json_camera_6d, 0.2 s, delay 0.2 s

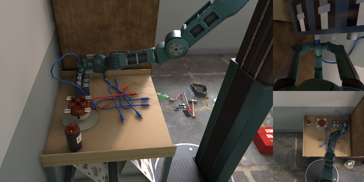R -279 -134 1097, -94 -3 34, -34 -1 -94, 9, tips 0 -14 152, 9 5 149, 11 -6 130. Base. Camera 705, 5 -79 -62
{"arm": {"position": [-0.279, -0.134, 1.097], "rotation": [-0.032, 0.999, 0.002, -0.341, -0.009, -0.940], "gripper": 0.009, "thumb": [0.000, -0.014, 0.152], "index": [0.009, 0.005, 0.149], "middle": [0.011, -0.006, 0.130]}, "base": [0.000, 0.000, 0.000]}

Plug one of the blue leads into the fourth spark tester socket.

{"arm": {"position": [-0.278, -0.135, 1.099], "rotation": [-0.008, 1.000, -0.005, -0.359, -0.007, -0.933], "gripper": 0.010, "thumb": [0.000, 0.009, 0.135], "index": [-0.016, -0.009, 0.128], "middle": [0.012, -0.007, 0.131]}, "base": [0.000, 0.000, 0.000]}
